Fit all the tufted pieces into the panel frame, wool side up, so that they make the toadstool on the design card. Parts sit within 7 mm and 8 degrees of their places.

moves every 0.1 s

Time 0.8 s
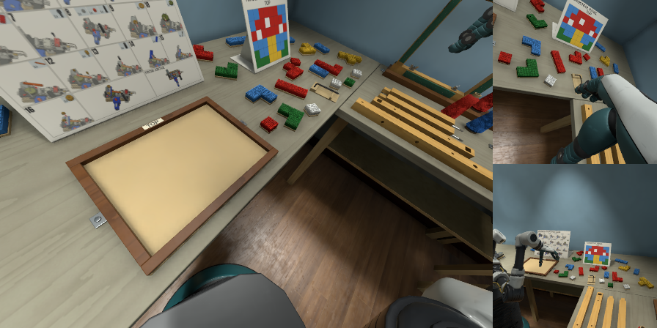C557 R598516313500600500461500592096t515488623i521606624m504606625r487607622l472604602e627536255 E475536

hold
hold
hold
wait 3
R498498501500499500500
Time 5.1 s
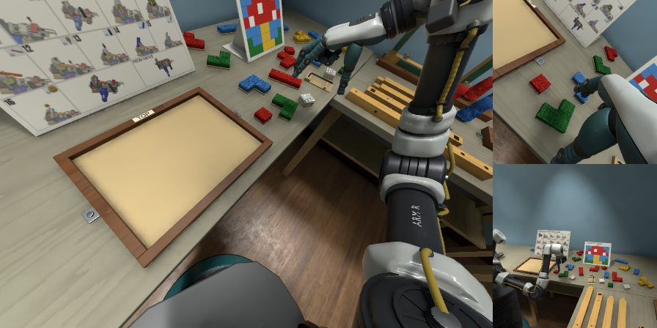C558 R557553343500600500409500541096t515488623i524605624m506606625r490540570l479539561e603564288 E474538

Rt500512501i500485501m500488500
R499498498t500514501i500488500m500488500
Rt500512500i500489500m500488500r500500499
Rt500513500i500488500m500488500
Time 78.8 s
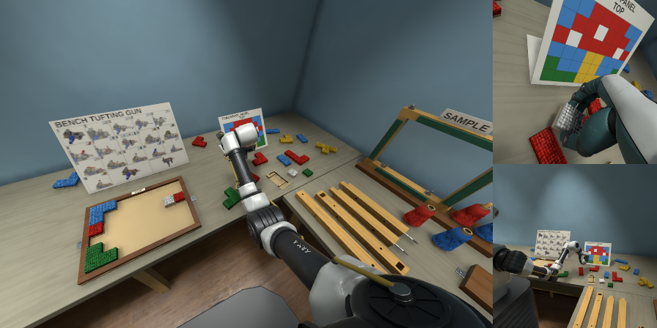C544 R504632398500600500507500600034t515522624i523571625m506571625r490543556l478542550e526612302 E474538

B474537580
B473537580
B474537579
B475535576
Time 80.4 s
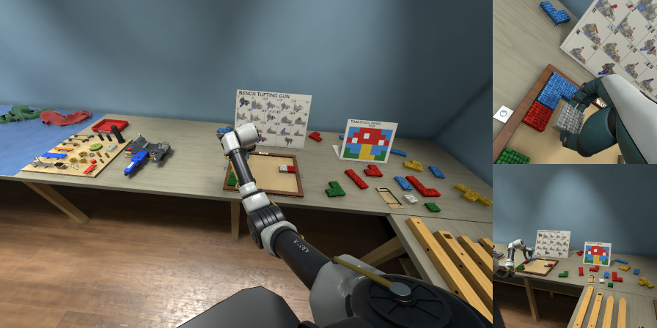C544 R505633398500600500507500600034t515522624i523571625m506571625r490543556l478542550e521612301 E474538

hold
hold
R501503497
R503510497500499500500
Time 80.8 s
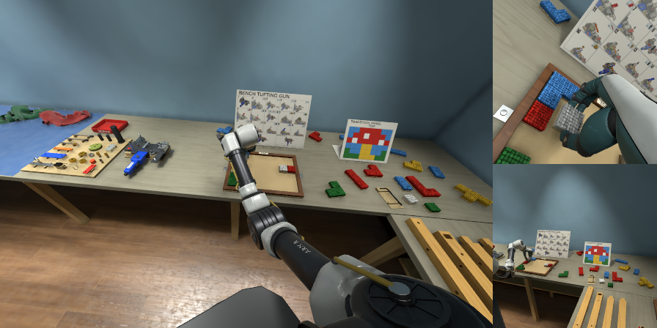C544 R505634398500600500507500600034t515522624i523571625m506571625r490543556l478542550e522613301 E474538

R503513498
R502512498
R500509498
R499506499
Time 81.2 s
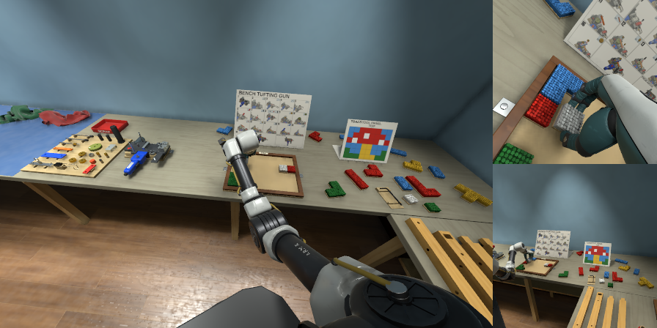C544 R505639397500600500507500600034t515522624i523571625m506571625r490543556l478542550e523615299 E474538

R499506499
R500508499
R499508499
R498506499
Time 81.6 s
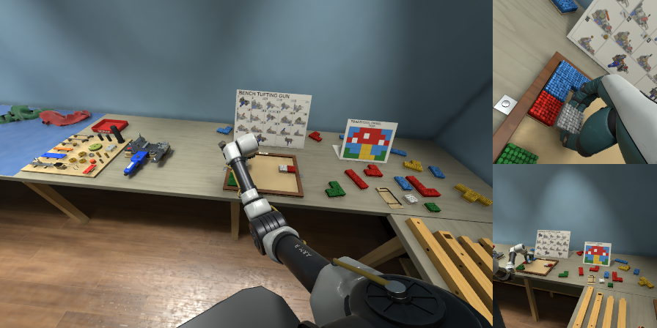C544 R505643398500600500507500600034t515522624i523571625m506571625r490543556l478542550e523615298 E474538

R497503499
R498502498t500511498i500494499m500494498
Rt500504500i500498500m500498500
Rt500499500i500501500m500501500
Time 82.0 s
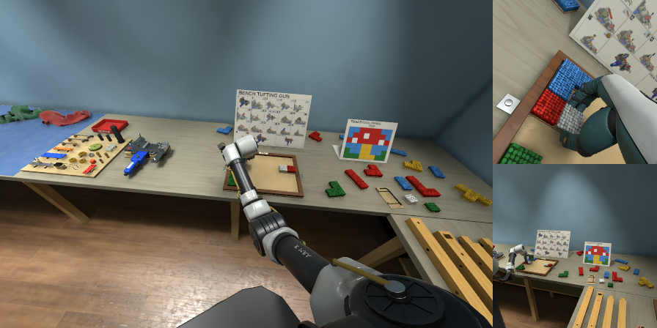C544 R505645397500600500507500600035t515521624i524571625m506571625r490543556l478542550e523616298 E474538

Rt500497500i500503500m500503500
Rt500496500i500505500m500505500
Rt500495500i500506500m500506500r500500503l500498504
Rt500497500i500503500m500504500r500499503l500499503
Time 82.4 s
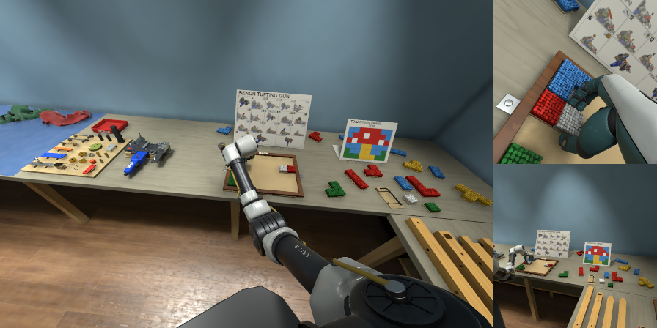C544 R505645397500600500507500600046t515516625i523577626m506577626r490542557l478541552e523616298 E474538

Rr500498507l501498505
Rr500499504l501499502
Rl500500502
R500498499r500500502l500500502
hold
Rr500500502
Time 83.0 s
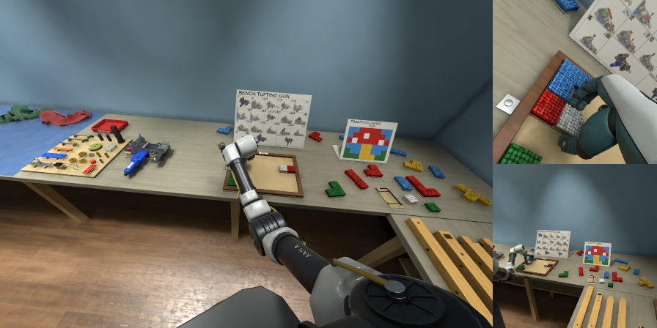C544 R505645397500600500507500600047t515516624i523578626m506578626r490541563l478540557e523616298 E474538

Rr500500502l500500502
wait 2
Rr500499501l501500501
R500498499
hold
Rl500499500
hold
R500494499
R500488498
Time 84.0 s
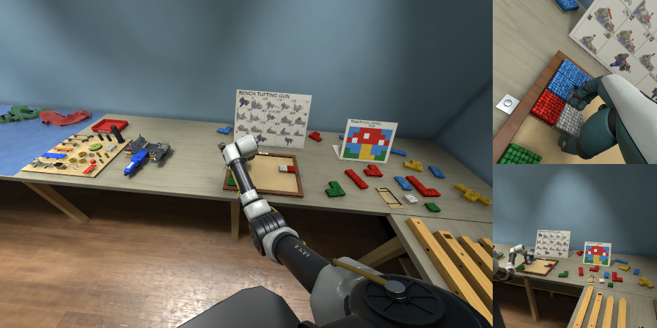C544 R505644398500600500507500600047t515516624i523578626m506578626r490540566l478539560e523615298 E474538

R501480500500502500500t500499500i500501500m500501500
R503474503500505500500
R506475508500508500500
R508483511500512500500
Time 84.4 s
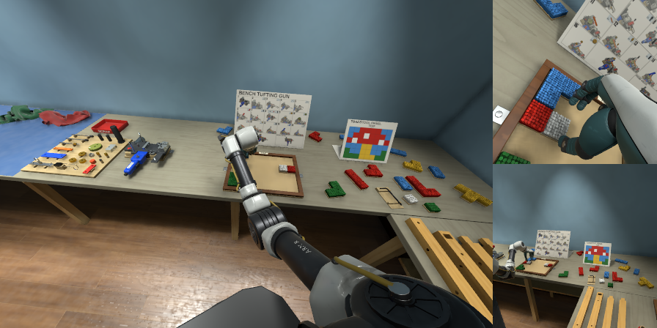C544 R506635399499600500513500599049t515515624i523578626m506579626r490540566l478539559e522612301 E474538

R510491512500514500500
R510496512500514500500
R508498510501511499500
R505498507501508499500
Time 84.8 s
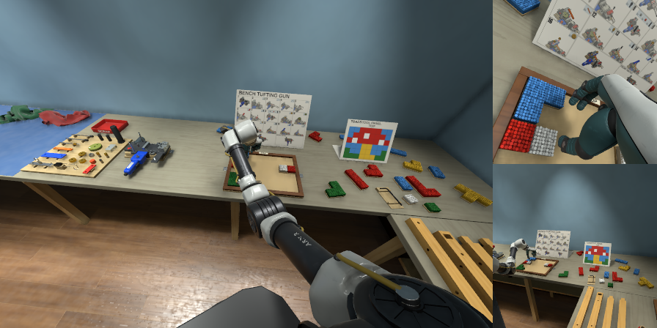C544 R510633404499600500531500595049t515515624i523578626m506579626r490540566l478539559e521606306 E474538

R503498504500505500500
R501498501
hold
hold
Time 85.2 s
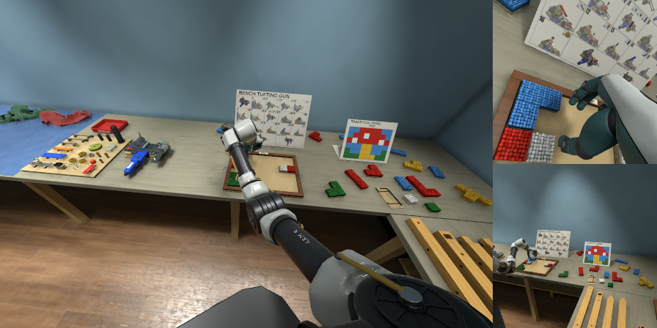C544 R511634406500600500536500593049t515515624i523578626m506579626r490540566l478539559e521605307 E474538

hold
B502501500
B507503500
B514507500
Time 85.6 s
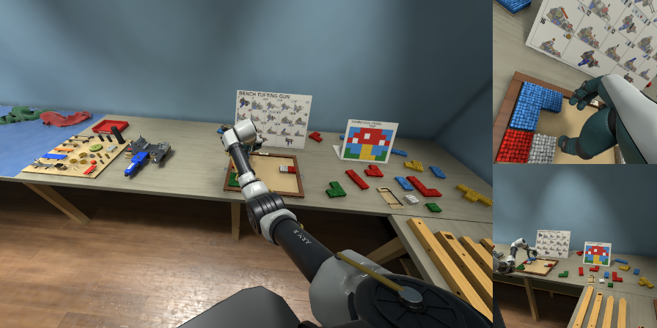C544 R511633407499600500536500593049t515515624i523578626m506579626r490540566l478539559e520605307 E474538

B522512500
B529516500
B534518500
B538520500
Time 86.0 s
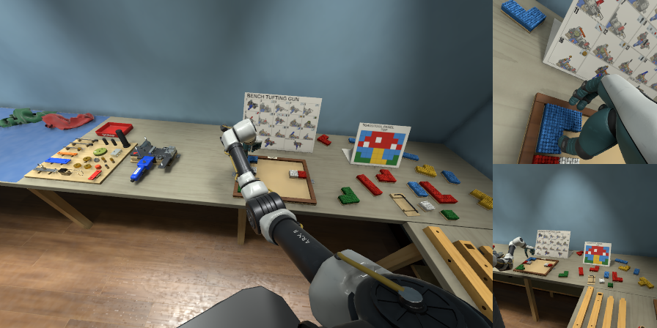C544 R511634406500600500536500593049t515515624i523578626m506579626r490540566l478539559e522604306 E474538

B541521500
B543522500
B542522500
B542522499
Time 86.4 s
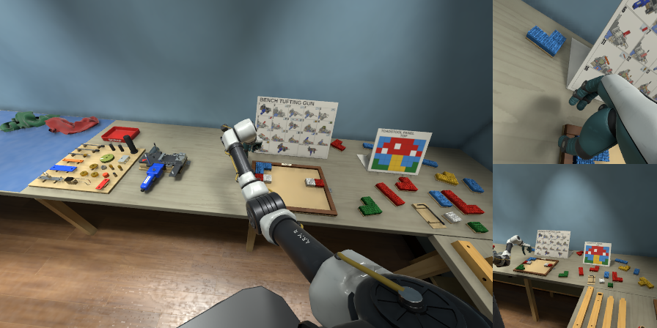C544 R511634406500600500536500593049t515515624i523578626m506579626r490540566l478539559e523604305 E474538

B540521499
B535519500
B531517500
B525513500
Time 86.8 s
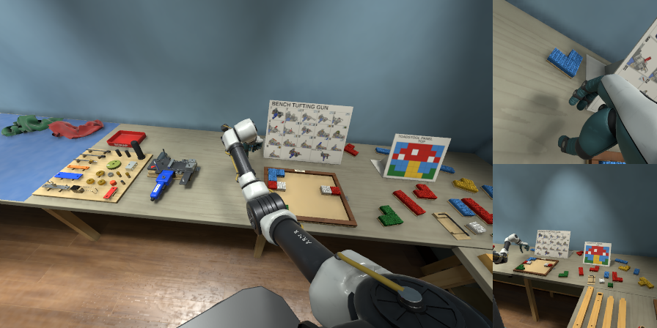C544 R512634406500600500536500593049t515515624i523578626m506579626r490540566l478539559e523605305 E474538

B519510500
B512506500
hold
B506497500
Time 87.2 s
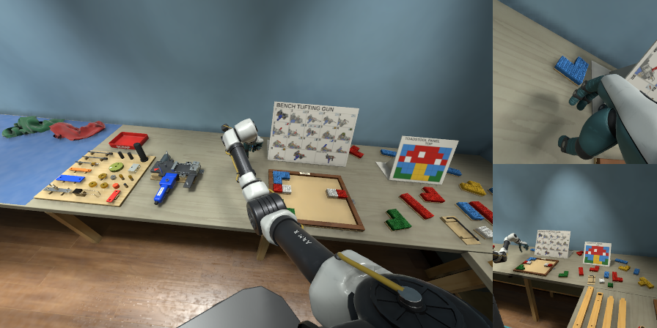C544 R512634406500600500536500593049t515515624i523578626m506579626r490540566l478539559e522605306 E474538

B513491500
B523486500
B531483500
B537480500
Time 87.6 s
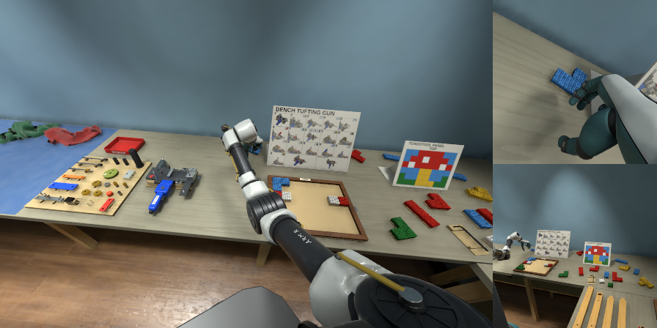C544 R511634407500600500536500593049t515515624i523578626m506579626r490540566l478539559e520604306 E474538

B539478500
B539478500
B535480500
B529483500
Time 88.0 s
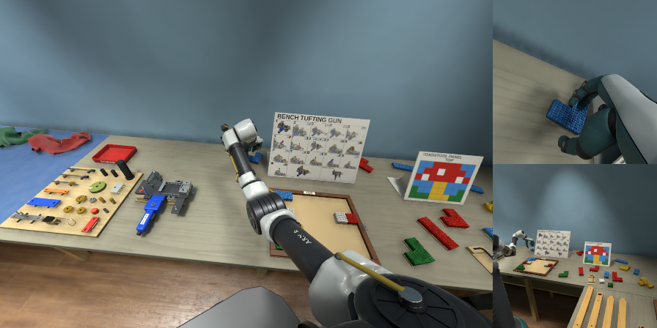C544 R511634406500600500536501593049t515515624i523578626m506579626r490540566l478539559e521604306 E474538

B523487500
B515492500
hold
hold
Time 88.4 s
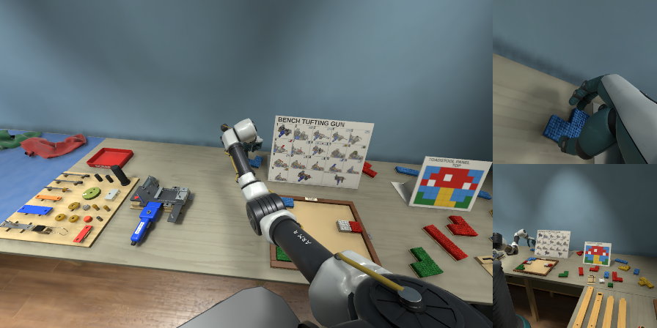C544 R511634405500600500536500593049t515515624i523578626m506579626r490540566l478539559e521605305 E474538

hold
hold
hold
hold
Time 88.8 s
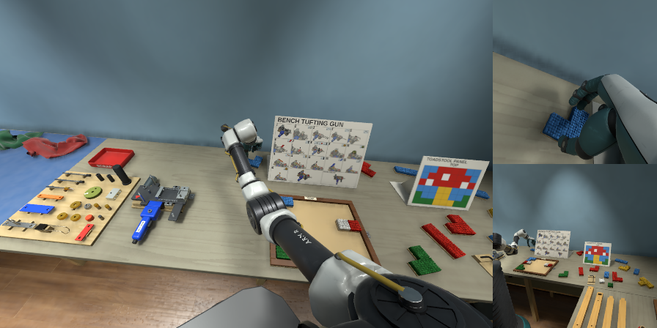C544 R511634406500600500536500593049t515515624i523578626m506579626r490540566l478539559e521605307 E474538

hold
hold
hold
hold
R500499499
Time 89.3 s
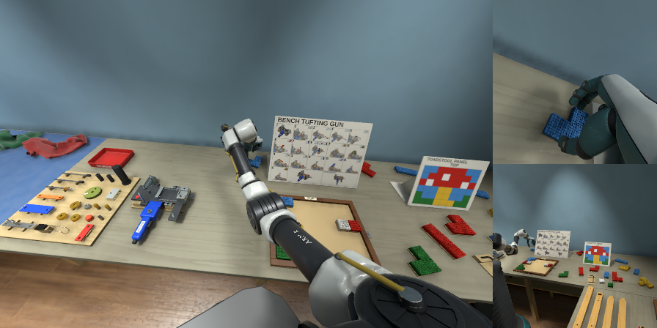C544 R511634406500600500536500593049t515515624i523578626m506579626r490540566l478539559e521605307 E474538

R500504498
R501510497
R502515497
R502517497500499500500
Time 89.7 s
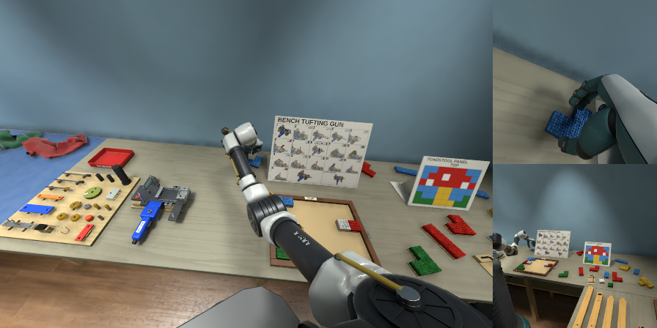C544 R512637406500600500536500593049t515515624i523578626m506579626r490540566l478539559e521606306 E474538

R501514498
R500510498
R499508499
R499508499t500505500i500495500m500495500
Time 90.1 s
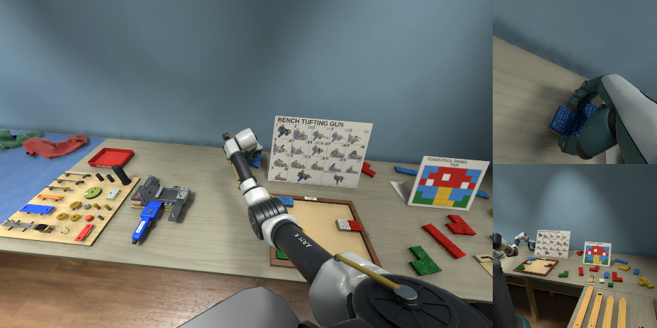C544 R512644406500600500536500593049t515515624i523578626m506579626r490540566l478539559e522608305 E474538

R499505499
R500502498t500505500i500495500m500494500
Rt500505500i500494500m500494500
Rt500504500i500495500m500494500
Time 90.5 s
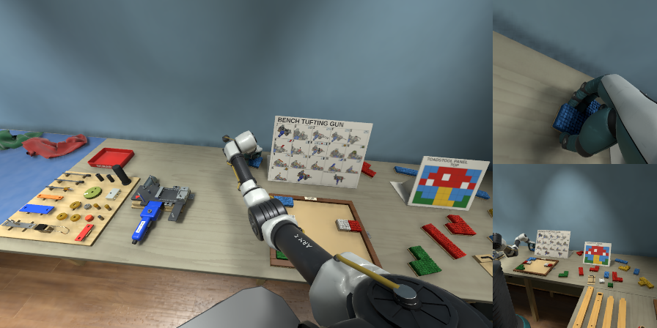C544 R512646405500600500535500593038t515520625i523573626m506573626r490540566l478539559e522608304 E474538

Rt500500499i500499500m500499500
Rt500507498i500498499m500498498r500501499
Rt501514498i499495499m500495498r500500497l501501498
R500495499t501517496i499493498m500493497
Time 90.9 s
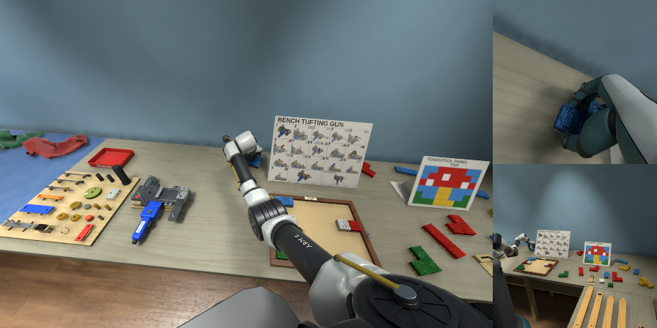C544 R512646405500600500535500593035t515521624i524571625m506571625r490540565l479539559e522608304 E474538

R500488499t501515497i499492498r500500497l501501497
R499480499t501515497i499491498m500491498r500500497
R499471497500498500500r500500497l500500498
R499466495500496500500r500500497l500500498
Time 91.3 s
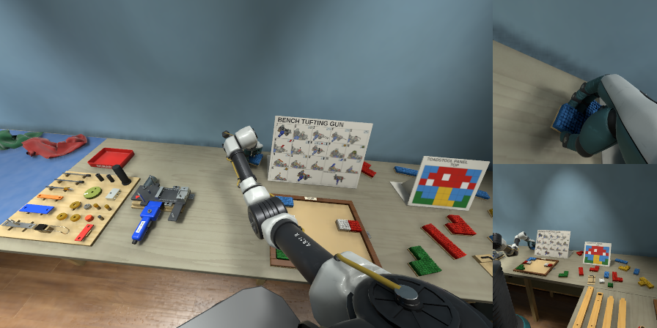C544 R512639405500600500534500594034t515522624i523571625m506571625r490540561l479540556e522607305 E474538

R500469493500491500500
R500477490500486500500t501516496r500501497l500501498
R500485488500483500500
R500489488500483500500l500501498
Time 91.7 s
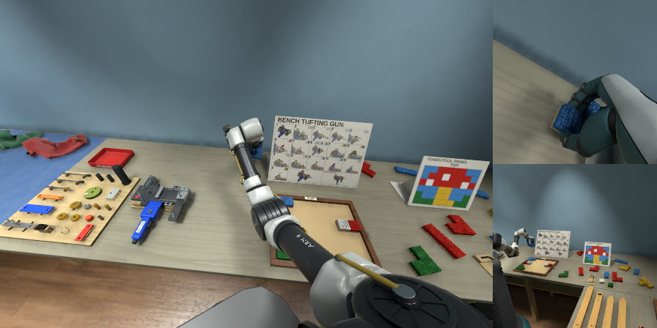C544 R512629402499600500517500599034t515522624i523570625m506571626r490541558l479541553e525609305 E474538

R499492488500482500500r499501498l500501498
R499493488500482500500
R499495488500482500500
R499494487500481500500t501516497r500502499
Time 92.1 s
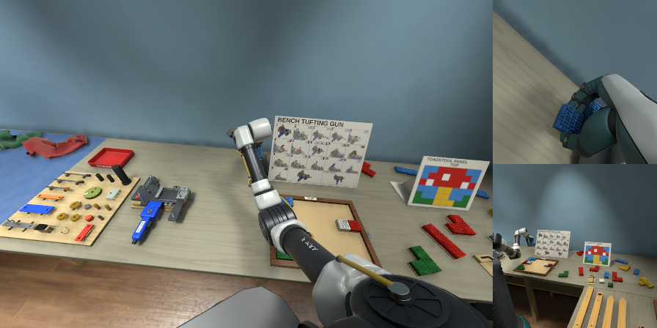C544 R512627397500600500490500600034t515522624i523571625m506571626r490541556l478542551e530613303 E474538

R499494487500481500500
R499494487500481500500
R500495487500482500500
R500494488500482500500
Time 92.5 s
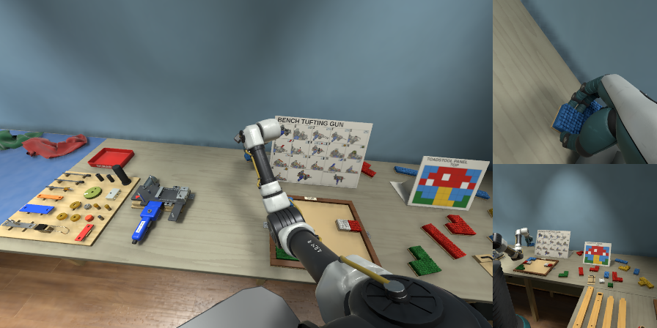C544 R511626392500600500463500593034t515522624i523570625m506571626r490543556l478542551e537615302 E474538

R499494488500482500500
R499495487500481500500
R499495487500481500500
R499494488500482501500
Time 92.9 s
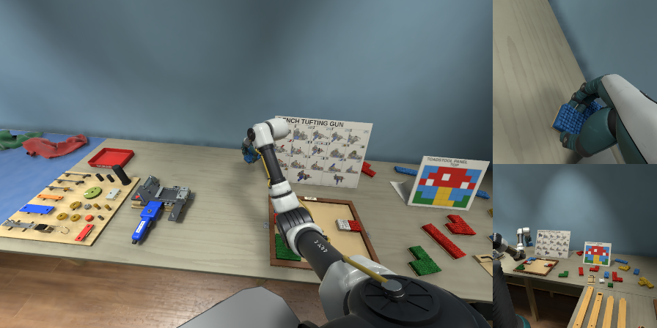C544 R511624387500600500439500579034t515522624i523570625m506571626r490543556l478542551e543615302 E474538

R499494488500482501500
R500494487500482500500
R499494487500481500500
R499494488500482500500
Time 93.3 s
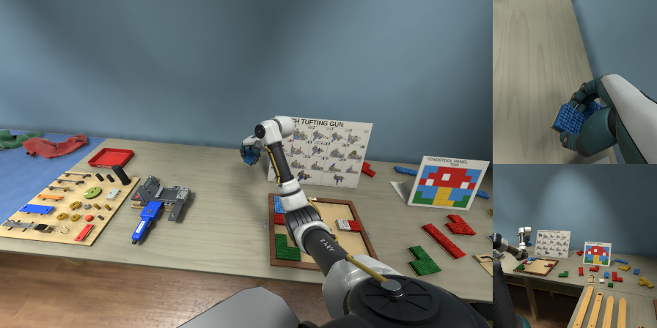C544 R511622382500600501420499559034t515522624i523570625m506571626r490543556l478542551e549614303 E474538

R499494488499483500500
R500495489499484500500
R499496491500487500500
R500496494500492500500
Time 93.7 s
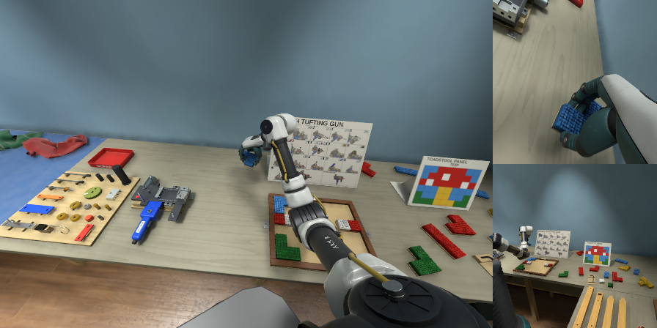C544 R511621378500600500408500539034t515522624i523570625m506571626r490543556l478542551e552612305 E474538

hold
R500498498500499500500
hold
hold
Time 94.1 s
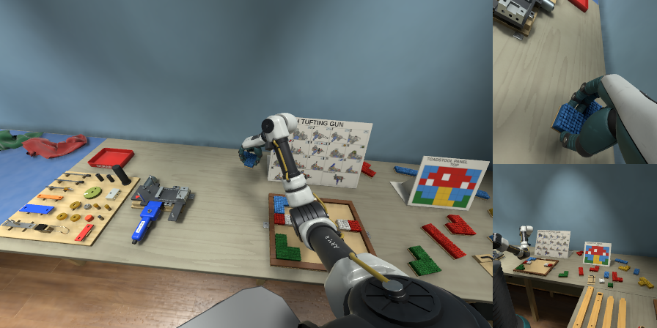C544 R511621378500600500407500536034t515522624i523570625m506571626r490543556l478542551e552611305 E474538

R499498499
B496498500
B489494500
B481490500
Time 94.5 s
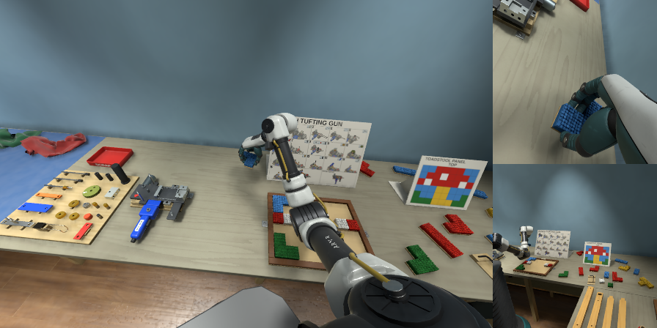C544 R512621377500600500407500536034t515522624i523570625m506571626r490543556l478542551e553611305 E474538

B474486500
B467482500
B462479500
B458477500
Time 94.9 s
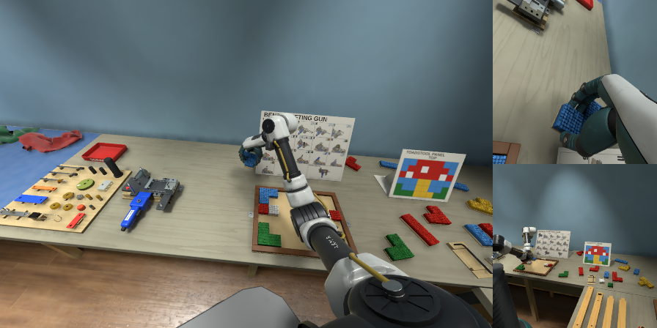C544 R511621377500600500407500536034t515522624i523570625m506571626r490543556l478542551e551611306 E474538

B454476500
B453475500
B452474500
B454475500
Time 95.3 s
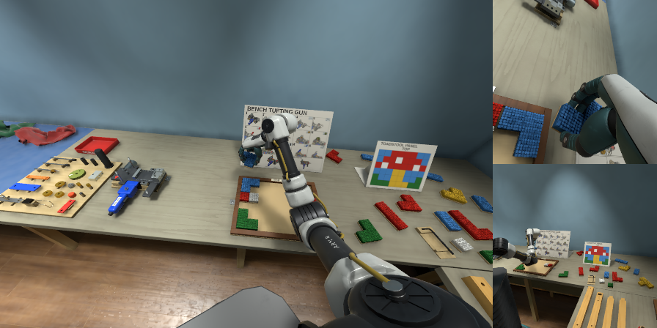C544 R511621378500600500407500536034t515522624i523570625m506571626r490543556l478542551e550611307 E474538

B456477500
B459478500
B464480500
B470484499
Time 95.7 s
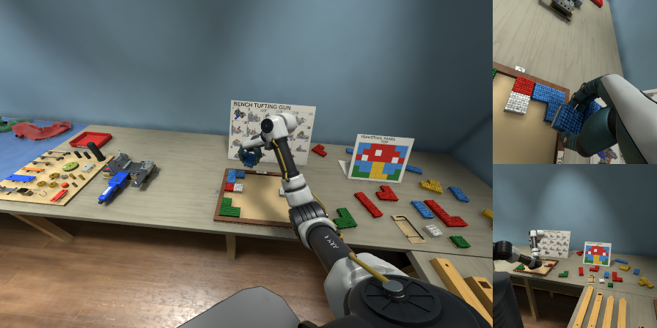C544 R510621378500600500407500536034t515522624i523570625m506571626r490543556l478542551e549611307 E474538

B476487499
B483491500
B491496501
hold
